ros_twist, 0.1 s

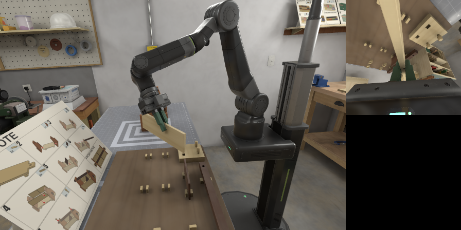R 496 243 164, -36 44 -83, -77 -64 0, 9. Base. Camera 479 835 453, -2 -93 -38, -100 4 -5

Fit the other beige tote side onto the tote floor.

twist: {linear: {x: -0.010, y: -0.091, z: 0.020}, angular: {x: -0.06, y: -0.04, z: 0.72}}
gripper: {position: 0.000}
cmd_vel: {linear: {x: 0.000, y: 0.000}, angular: {z: 0.00}}
